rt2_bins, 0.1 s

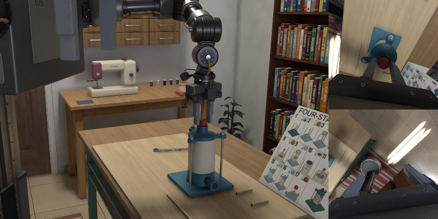R 425 -434 536, 0 0 -100, 0 -100 0, 110. L 495 258 239, 0 0 -100, 73 68 0, 38. Base. Camera 622 -880 579, -21 94 -26, 98 22 0

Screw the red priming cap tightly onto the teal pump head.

0 128 128 128 128 128 128 0 128 128 128 129 129 170 167 128 128 128
